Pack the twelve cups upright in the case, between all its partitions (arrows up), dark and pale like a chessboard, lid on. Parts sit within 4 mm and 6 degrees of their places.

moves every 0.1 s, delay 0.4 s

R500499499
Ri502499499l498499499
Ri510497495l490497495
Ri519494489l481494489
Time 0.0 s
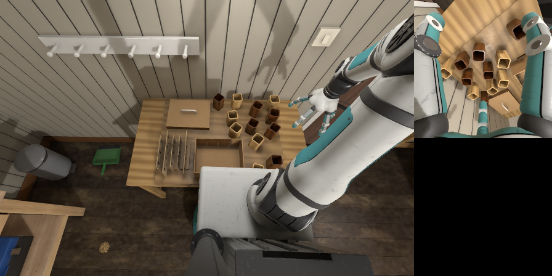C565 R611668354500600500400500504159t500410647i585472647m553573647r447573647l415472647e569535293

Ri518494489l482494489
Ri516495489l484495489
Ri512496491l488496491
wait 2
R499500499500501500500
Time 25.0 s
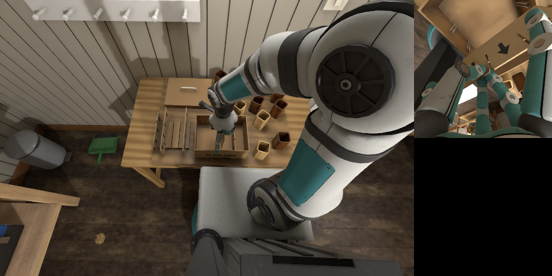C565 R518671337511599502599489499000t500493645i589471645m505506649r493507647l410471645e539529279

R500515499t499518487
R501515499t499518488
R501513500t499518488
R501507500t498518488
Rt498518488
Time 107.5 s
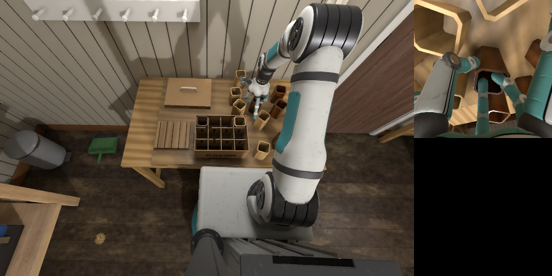C565 R563699397500600500598500521027t500479647i612464629m513518647r488517647l387463629e556559330

Rt500512493i496501504m495492494r506492494l504501504
R500497499t500515491i494502505m493490492r507489492l507502506
R500490499i494502505l507502506
R501480499i494502505m495491494r505491494l506502505
R501468499i494502505l506502505
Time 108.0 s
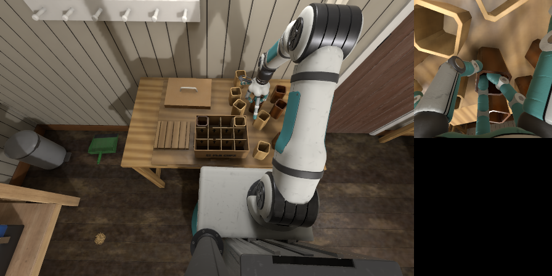C565 R563699397500600500598500521012t500486646i612464630m508511645r493511646l387463629e556559330

R500459499i494502504l506502505
R497454496500499500500i494502504
R494453492500497500500i494502504
R485459484501493500500i493502504
R476469475501490501500
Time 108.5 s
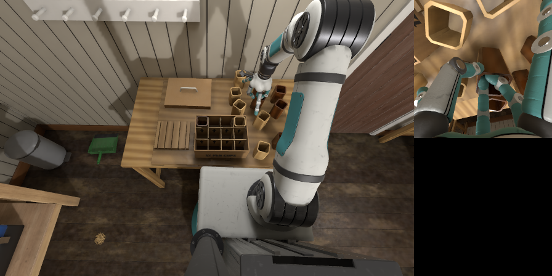C565 R563688397500600500598500521007t500489644i603467638m506510644r494509644l397466637e555555326

R470482469501488502500
R468494466502487502500i496501502
R467500465502487502500
R466502465501487502500
R466503465502486502500i497501501
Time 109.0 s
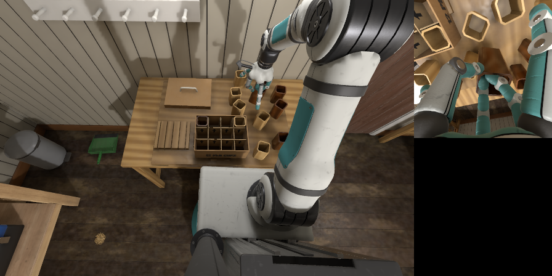C565 R554667389499600502595500532007t500489644i594469643m506510644r494509644l400467640e551541310

R466503465502486502500
R468503466502487502500
R471503470502489502500
R479502477501491501500
R487500484501494501500
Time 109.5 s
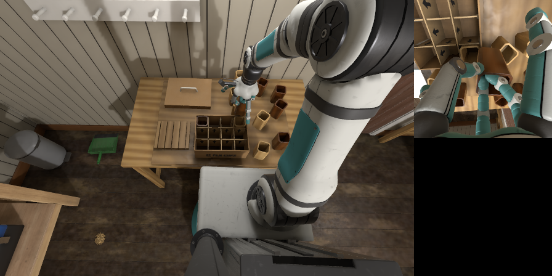C565 R535668370495600505583501556007t500489644i589471645m506510644r494509644l400467640e545534296

R494499492500497501500
R499499497
hold
hold
R501505500500501501500
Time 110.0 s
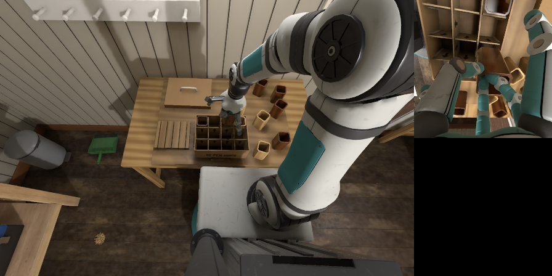C565 R523670357492599507572501569007t500489644i588471645m506510644r494509644l400467640e542531288

R501510501500502502500
R501510503
R502508505
R503506503
R503504500
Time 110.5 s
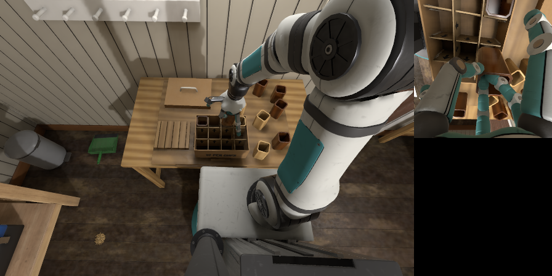C565 R522671358491599506572502569007t500489644i588471645m506510644r494509644l400467640e542531289

R504504498501501500500
R503504497
R499504497500500498500
R495505498499500495500
R493507500498500493500
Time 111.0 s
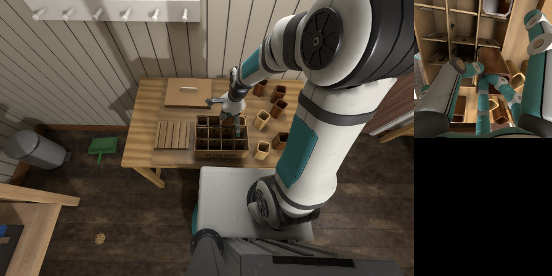C565 R523676359490599506573503568007t500489644i588471645m506510644r494509644l400467640e541533294

R494508501499500494500
R498505500500500497500
hold
R501499499
hold
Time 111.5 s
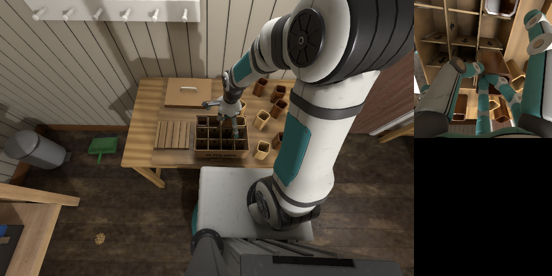C565 R521680359498600505573498568007t500489644i588471645m506510644r495509644l400467640e539534297

hold
hold
Ri508498496l497499497
Ri509497495
Ri509497495
Ri508497495l497499497
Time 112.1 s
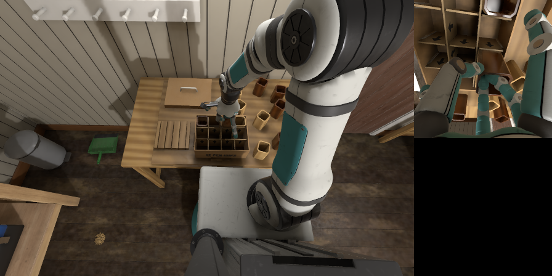C565 R521681359500600505573497568007t500489644i588471645m506510644r495509644l400467640e537535299

Ri508498495l496499497
Ri507498495l495499496
Ri506498496l495498496
Ri505498496l496498496
hold
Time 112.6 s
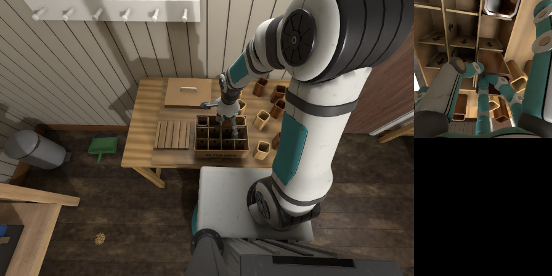C565 R521681359500600505573497568007t500489644i600467639m506510644r495509644l397466637e537535299

hold
R500510500500500498500
R499521500499500497500
R500528500
R501530500
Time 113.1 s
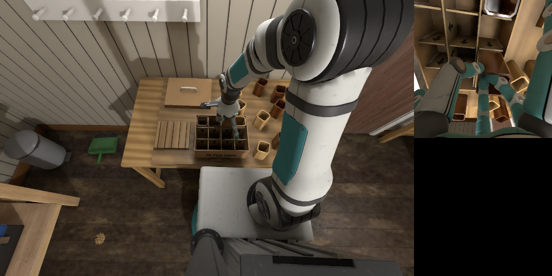C565 R521681359500600505573497568007t500489644i607465633m506510644r495509644l391464632e537535299

R502525499
R501517499
R501508498
hold
Ri504499496l497500498
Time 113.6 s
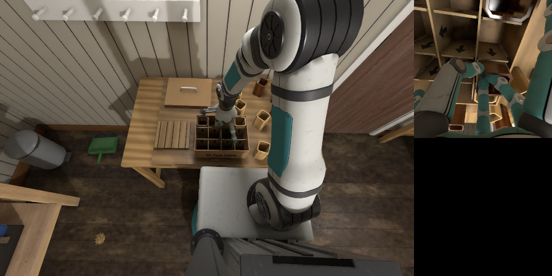C565 R520694359502600504573496568007t500489644i608465633m506510644r495509644l391464631e534541309

R501500499t500509494
Rt500507496i502499498m497493496r504493496l499500499
R502500499t500502499i499500501m499498499r501498499l501500501
R503500500t500499500i497501503m501500500r499500500l502500502
Rm502501500r498501500l502500501
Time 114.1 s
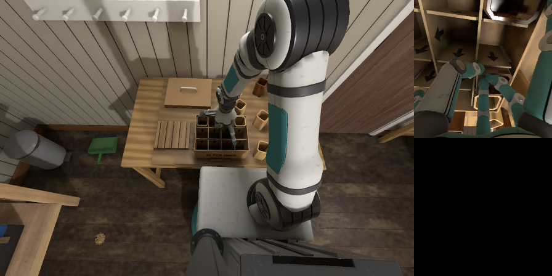C565 R520697359502600504573496568007t500490644i609464631m506510644r495510644l389464630e533544312

R503501501
R503501501t500499500m502501500r498501500
R503499501t500497500m503502500r498502500
R503494501t500492501i501500499m506506501r495506501l498500499
R502487501t500490502i503499498m508508502r494507502l497499499
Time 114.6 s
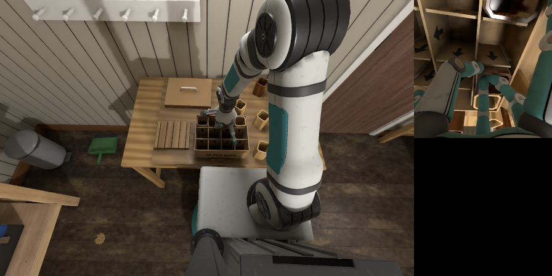C565 R521697360502600504573496568010t500488644i608465632m507512644r493511644l391464632e533544312

R501477501t500490502i504499497m505506502l497499499
R503472504t500495501m502503501r497503501
R508481521500499500500t500499501
R513494539499498500500l499500499
R515501548i501500499
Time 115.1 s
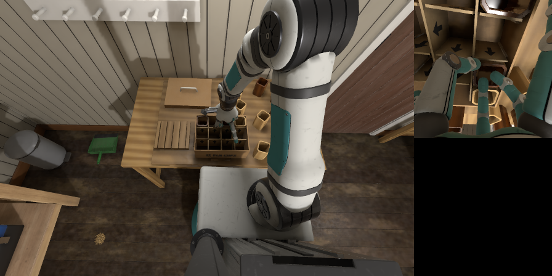C565 R521693360502600504573496568028t500478645i610464631m513518645r488517646l388463630e534543310

R516502549500499501500m500500501
R516502548500498501500
R516501547500498500500
R515501547500498500500
R515502547
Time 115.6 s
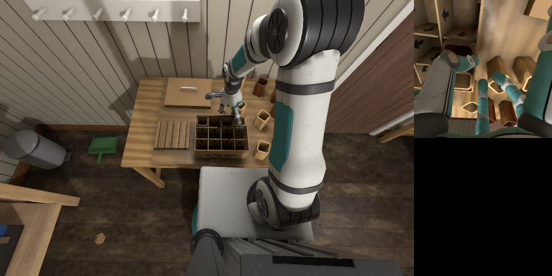C565 R527687378502600503572497569032t500476647i612464630m514520646r486519646l388464630e537544313

R516502547500499500500
R516501547500498500500
R515502547500498501500
R515502546
R515501545500499500500
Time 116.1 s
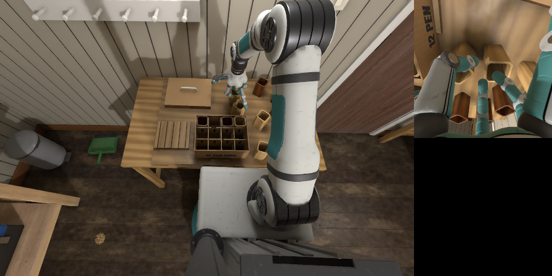C565 R535689405501600502570498572032t500476647i613464629m514520647r486519646l388464630e541556327

R513501541500498500500
R511501531
R507499521
R504498510
hold
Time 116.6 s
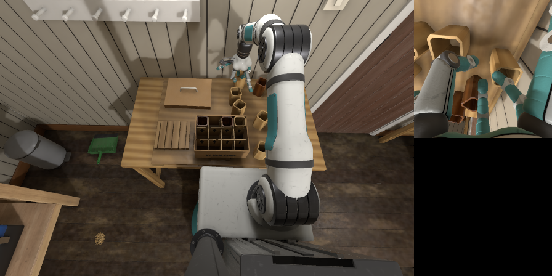C565 R543690431500600500567500574032t500476647i613464629m514520647r486519646l388464630e545576341

R501499499
hold
R500500499
R500505499
R501511499500500501500
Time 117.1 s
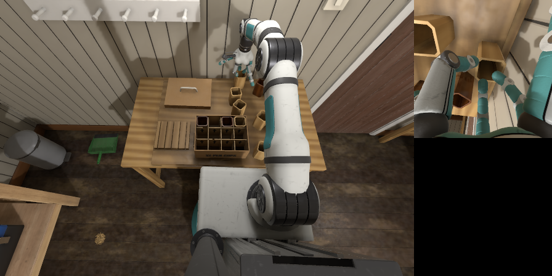C565 R545691439500600500567500574032t500476647i613464629m514520647r486519646l388464630e547587345

R501513499
R501511499
R501509499
R501508499
R501505499
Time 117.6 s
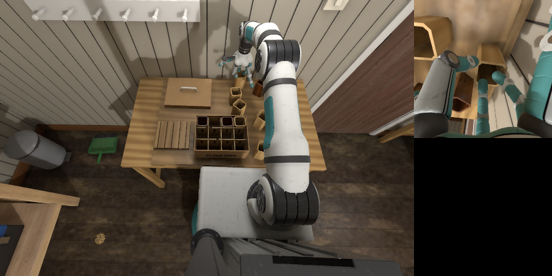C565 R545694439500600500567500574032t500476647i613464629m514520647r486519646l388464630e547589346

hold
hold
Rt500502500m499498500r501499501l499500499
Rt500506500m497495500r503497501
Rt500509500m495493500r505494500
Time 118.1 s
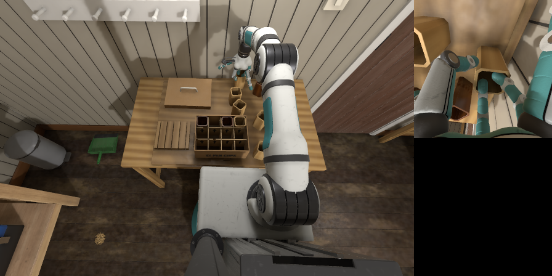C565 R545699439500600500567500574032t500476647i613464629m514519647r486519646l388464630e547592347

Rt500506500m497495500r504495500
Rt500500499m496495499r504495499
Rt500503498m498498498r501498498
Rt500510495i496501503m495494496r504494496l500500499
Rt500516492i494502505m493490493r507490493l503501502
R501497498t500515492i494502505m493490493r507490493l506502505
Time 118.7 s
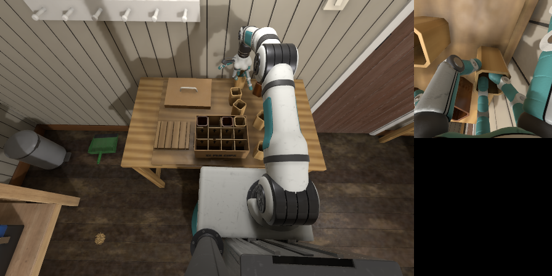C565 R545699439500600500567500574019t500483647i613464629m510514647r490514647l389464631e547592347

R501489498i494502505l505501504
R501478499i494502505l503501503
R500465497i494502504l502501501
R498456493i494502504
R494452484i493502504l503501502
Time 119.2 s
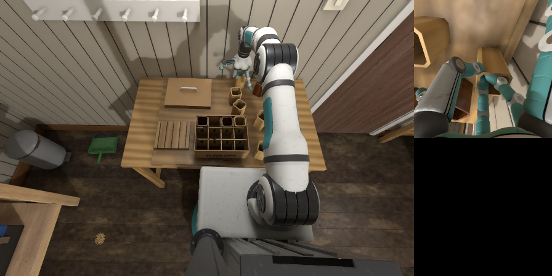C565 R545699439500600500567500574007t500489644i608465633m506510644r494510644l395466636e547592347

R490455476500500501500i493502504l506502503
R486463467501501501500i494502504
R482473460i495502503l504501502
R480483455500501501500i495502503l505501503
R479491453500501502500i495501502l505501503
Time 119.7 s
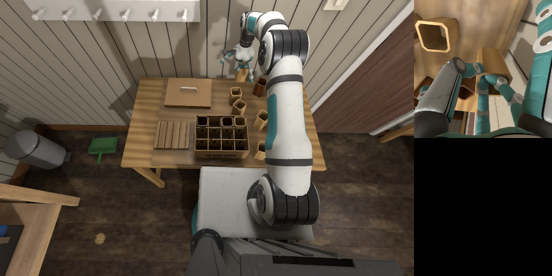C565 R544680436499600501567500574007t500489644i599468640m505510644r494510644l400468640e546577341

R479497452501501502500
R479500452l501501500
R479501452500501501500
R479501452500502502500l501500500
R479501452501502502500
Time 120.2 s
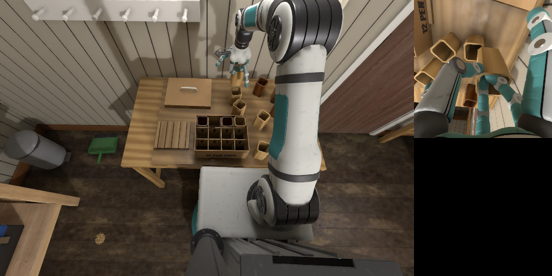C565 R533667414497600502568500573007t500489644i591471644m505510644r494510644l408470644e543553325

R479501452501501502500
R479501452
R479501452500501502500
R480501454
R482501458501501501500
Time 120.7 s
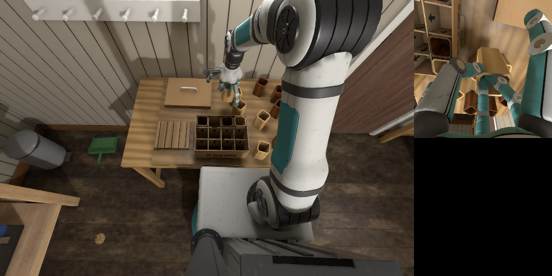C565 R521668388495600505570500571007t500489644i589471645m505510644r494510644l410471645e539540308

R486501468501501501500
R491500478
R497499488
R500499496
hold
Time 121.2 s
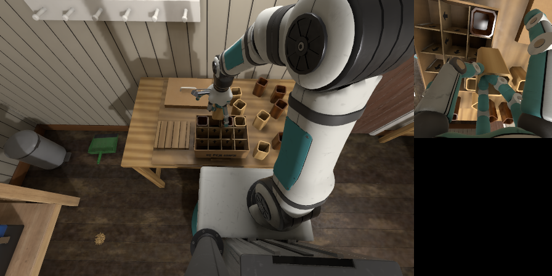C565 R509669363493600507571500570007t500489644i589471645m505510644r494510644l411471645e537533293

R501499500500500501500
hold
hold
R501505501500501501500
R501510502500502501500
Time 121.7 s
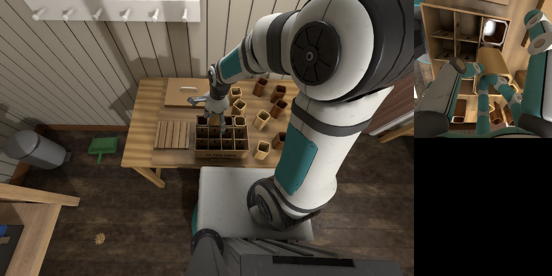C565 R507670357492599507571501570007t500489644i589471645m505510644r494510644l411471645e537532289

R501510503
R501507504
R502506503
R503504500
R504504497
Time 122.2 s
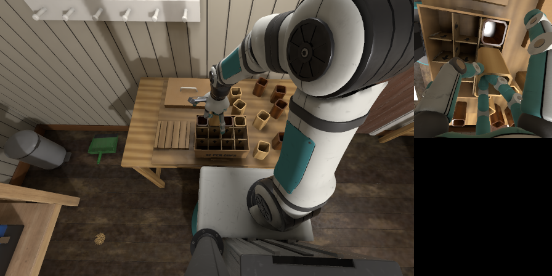C565 R507672358491599507573502569007t500489644i589471645m505510644r494510644l411471645e536532292

R504505496
R499505498500500498500
R495505499500500495500
R493506500499500494500
R494508501499500494500
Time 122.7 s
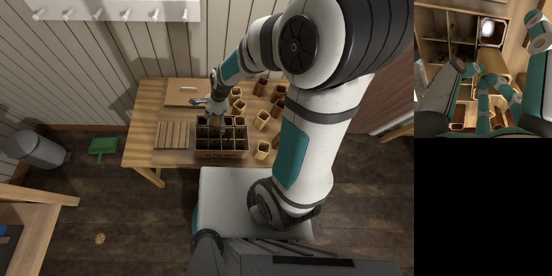C565 R507676359491599507573502569007t500489644i589471645m505510644r494510644l411471645e536534295

hold
R501500499500500499500
hold
R501499499
Ri508498496r505492495l494498496
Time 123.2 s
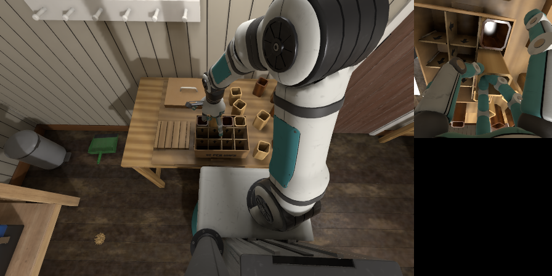C565 R505680359499600505573497569007t500489644i589471645m505510644r494510644l411471645e531536299

Ri509497495l492498496
Ri509497495l491497495
Ri509497495l491497495
Ri509497494l493498495
Rl495498496
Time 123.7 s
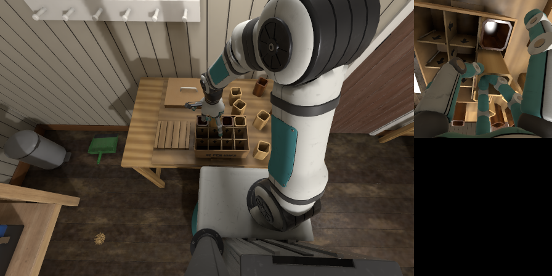C565 R505681359500600505573496569007t500489644i590471644m505510644r494510644l410470645e531537300

Ri504499496l496499496
Ri505499496l494498495
hold
hold
R500510499500500499500
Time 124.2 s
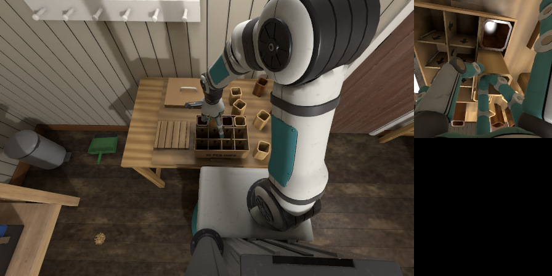C565 R505681359500600505573496569007t500489644i604466636m505510644r494510644l398467637e531537300

R499521500499500497500
R499528500
R501530500
R502525499
R501517499
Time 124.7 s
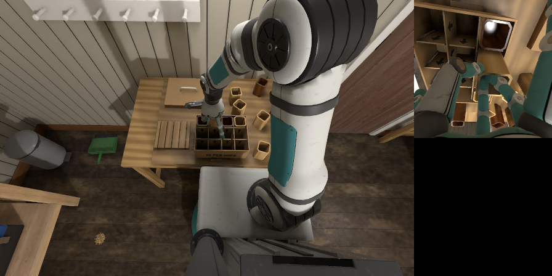C565 R505682359501600505573496569007t500489644i608465632m505510644r494510644l392465633e530538301

R501507499
hold
R501500499i503499497l496499497
hold
R501500499t500508495i502499498m496493496r504494496l498499498
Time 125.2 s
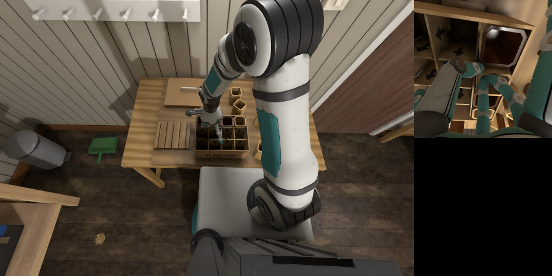C565 R505697359503600504573495569007t500489644i609465632m505510644r494510644l392465633e525545311

R502500500t500503499i499500501m499498499r501498499l502500501
Rt500499500i498501502m501500500r499500500l503501502
R502500501m502500500r498500500
R503500501t500499500m502500500r498500500
R503500501t500499500m502500499r498500499
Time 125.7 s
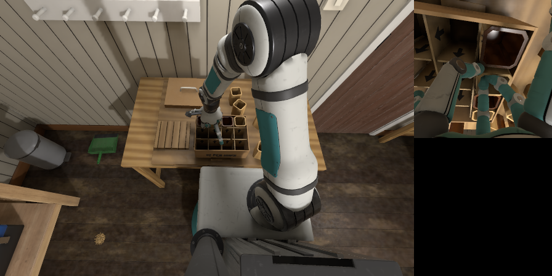C565 R505697360503600504573495569007t500490644i611464630m505510644r494510644l389464630e525546312

R503499501t500497500m503502500r498502500
R502494501t500492500i501499500m506507500r495507500l499500500
R502486500t500490501i502499499m508508501r494508501
R504476500500501500500t500490502i502499498m505506502r495506502l498499499
R509471500500503500500t500496502l497499498
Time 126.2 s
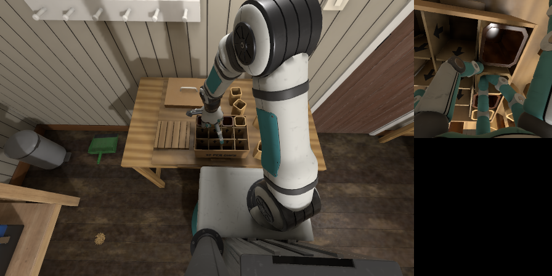C565 R505697360503600504573495569012t500487644i609465632m507512645r492512645l392465632e525546312

R526482504500509501500i502499497r499501501
R544496508500514501500i504499496
R552503510499516501500i504499496
R552503510499517501500
R551503509499517501500
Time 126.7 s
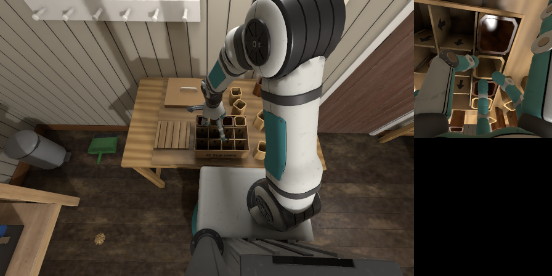C565 R507688361503600504574495567033t500475646i609465632m514519646r486519646l389464631e529541306

R551503509499517501500
R551503509500517500500
R551503510500517500500
R549503509499516500500
R545503508499515500500
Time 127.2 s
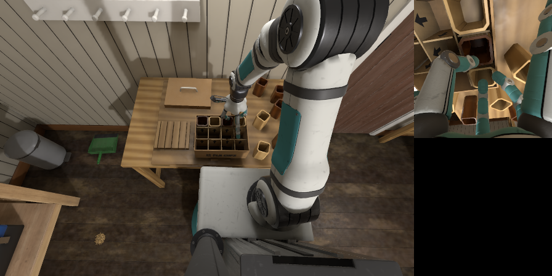C565 R534688366501600502591499542033t500476647i609465633m514520647r486520646l388463629e541541309

R535502506500512500500
R523501504500508500500
R512499502
R503499500500501499500
hold
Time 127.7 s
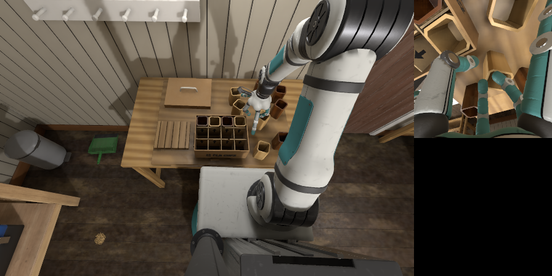C565 R560690372500600500599500511033t500476647i609465633m514520647r486520646l388463630e554544314

hold
hold
hold
R501506499
R501512499
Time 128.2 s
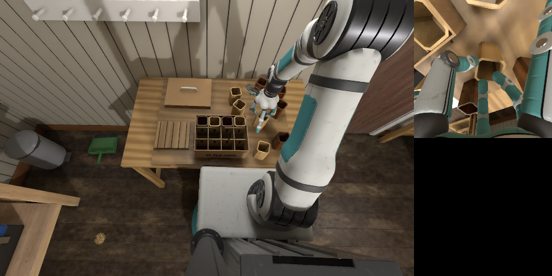C565 R567691373500600500600500504033t500476647i609465633m514520647r486520646l388463630e557545315

R500513499
R500510499
R500509499
R501508499
R501505499
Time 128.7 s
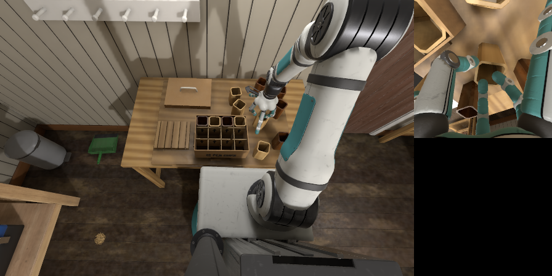C565 R567694373500600500600500504033t500476647i609465633m514520647r486520646l388463630e557546317

hold
hold
Rt500502500i504498496m499499500r501499500
Rt500505500m497496500r503496500
Rt500508500m495493500r505494500
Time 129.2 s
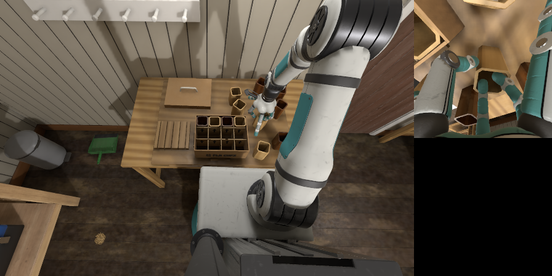C565 R567699373500600500600500504033t500476647i609465633m514520647r486519646l388463630e558549320

Rt500505500m494491500r506492500
Rt500505500m497495500r503496500
Rt500499500m497496500r503496500
Rt500504498m499498498r501498498
Rt500509494i499500500m496494495r504494495l503501503
Rt500517491i497501503m492489492r507490492l506502505
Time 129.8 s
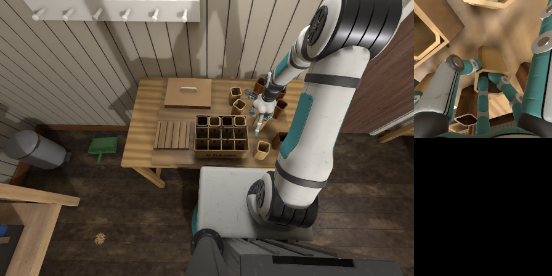C565 R567699373500600500600500504017t500483647i610464632m509513647r491513647l388463630e558549320

Rt500516492i494502505r507490494l506502505
R500498499t500513493i495502504l506502505
R500489499i495502504l506502505
R500478499i495502503l506502505
R499466497500501500500i496501503l506502504
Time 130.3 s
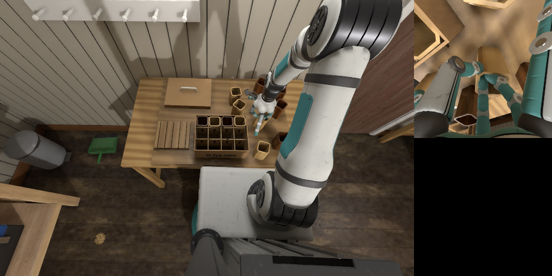C565 R567699373500600500600500504007t500488644i607465635m505509644r494509644l392465633e558549320

R497457495500502500500t500511493i497501502r505492494l503501502
R493452491499506500500i496501502m495492494l502501501
R487454486499510499500i499501501l504501502
R482464480499513499500i498501501r505492495
R478475476498516499500i498501501l505502503
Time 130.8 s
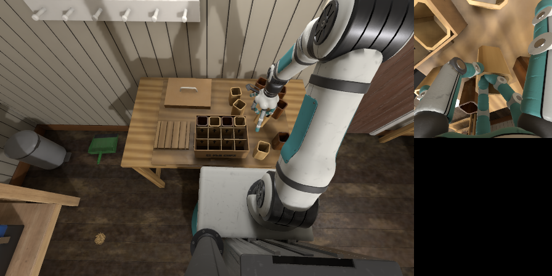C565 R566688372500600500600500503006t500489645i600467640m506509645r494509645l400468640e557544314

R477486474498518498500i499500500m494491494r505491494l505502502
R476495474499518498500i498500501
R476500474499518499500i497501501l503501502
R477502475499518499500l503501501
R477503475499518498500i497501501
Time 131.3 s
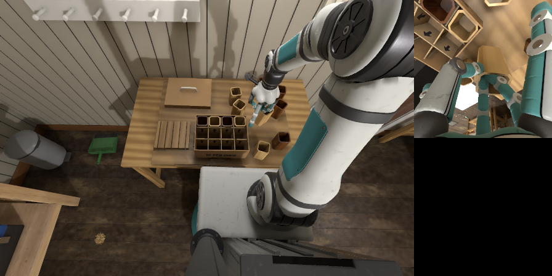C565 R557668363502600498598498479006t500489645i596469642m506509645r494510645l405469643e551533295

R477503475499518498500i496501502
R477502475499517498500
R479502477499515499500
R485502482500512499500
R491501488500509499500
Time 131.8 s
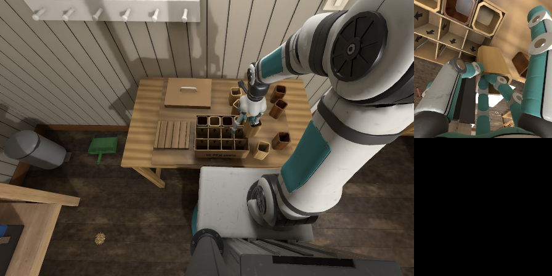C565 R543669349505600496585493447006t500489645i592470644m505509645r494509645l411471645e546530285

R496500494
hold
hold
R501503499499500500500
R502506499
